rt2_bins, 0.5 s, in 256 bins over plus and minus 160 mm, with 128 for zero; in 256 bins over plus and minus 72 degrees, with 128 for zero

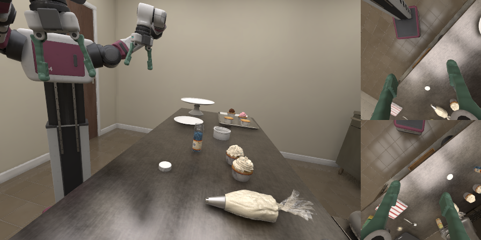R 557 35 294, 0 17 -99, 12 98 17, 82. L 273 297 337, -3 -9 -100, -17 98 -8, 100. Camera 1045 43 318, -81 53 -27, 52 85 10

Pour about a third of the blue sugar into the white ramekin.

0 147 128 110 175 162 92 61 177 167 71 100 145 188 0
